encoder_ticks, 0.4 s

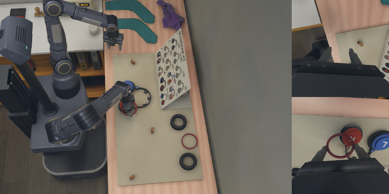R joints -12 35 22 108 -44 54 53, 422 -46 92, 12 -2 -99, -13 99 -3, 91. L joints 25 5 13 113 -24 60 -105, 360 332 143, 0 0 -100, 97 -26 0, 58. Torso joints 460. Base. Camera 441 -787 1706, 4 44 -90, 100 -8 1
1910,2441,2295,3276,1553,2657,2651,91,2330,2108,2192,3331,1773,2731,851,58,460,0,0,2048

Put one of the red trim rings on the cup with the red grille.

1828,2475,2289,3291,1534,2639,2754,81,2330,2108,2192,3331,1773,2731,850,58,460,0,0,2048
